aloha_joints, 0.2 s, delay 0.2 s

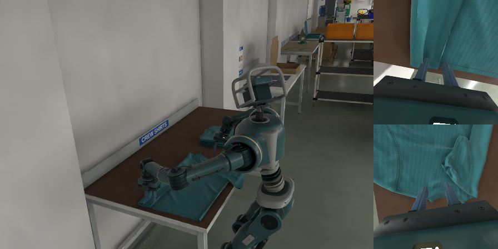R joints 58 78 -69 139 -108 68 -49, 344 -231 906, 25 24 -94, 90 30 32, 40. L joints 77 49 -90 81 -97 80 -57, 521 309 842, 0 0 -100, -100 -1 0, 34. Torso joints 378. Base. Camera -334 1490 1829, 43 -83 -37, -89 -44 -5
[1.351, 0.861, -1.565, 1.421, -1.693, 1.389, -0.993, 0.31, 1.017, 1.369, -1.208, 2.421, -1.878, 1.190, -0.861, 0.36, 0.378, 0.000, 0.000, 0.000]

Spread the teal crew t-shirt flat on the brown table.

[1.321, 0.849, -1.573, 1.399, -1.707, 1.355, -0.999, 0.31, 1.017, 1.369, -1.208, 2.421, -1.878, 1.190, -0.862, 0.36, 0.378, 0.000, 0.000, 0.000]
